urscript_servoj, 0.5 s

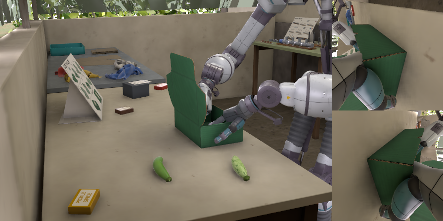R joints 14 41 -33 116 17 -40 -52, 590 -189 808, 75 -27 -60, 21 96 -18, 36, tips 23 27 152, 29 82 152, 6 86 154. L joints 33 39 -50 107 44 -35 -81, 630 57 810, 81 -8 -58, 23 95 19, 38, tips 23 -24 153, 29 -84 154, 6 -82 154. Torso joints 547. Base. Camera 1411 1058 1285, -48 -83 -28, -86 51 -3
servoj([0.2483, 0.7217, -0.5699, 2.0211, 0.3010, -0.7040, -0.9032]) # right
rq_move(177) # right
set_thumb([0.023, 0.027, 0.152]) # right
set_index([0.029, 0.082, 0.152]) # right
set_middle([0.006, 0.086, 0.154]) # right
servoj([0.5710, 0.6850, -0.8717, 1.8656, 0.7730, -0.6155, -1.4066]) # left
rq_move(173) # left
set_thumb([0.023, -0.024, 0.153]) # left
set_index([0.029, -0.084, 0.154]) # left
set_middle([0.006, -0.082, 0.154]) # left
set_torso([0.547])
set_base([0.000, 0.000, 0.0000])

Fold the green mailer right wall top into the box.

servoj([0.2126, 0.7690, -0.5332, 2.0035, 0.4136, -0.4979, -0.8783]) # right
rq_move(216) # right
set_thumb([0.023, 0.047, 0.149]) # right
set_index([0.030, 0.077, 0.152]) # right
set_middle([0.006, 0.080, 0.153]) # right
servoj([0.5998, 0.7385, -0.8802, 1.8336, 1.0351, -0.4803, -1.4614]) # left
rq_move(187) # left
set_thumb([0.022, -0.035, 0.152]) # left
set_index([0.030, -0.081, 0.153]) # left
set_middle([0.006, -0.082, 0.153]) # left
set_torso([0.545])
set_base([0.000, 0.000, -0.0003])
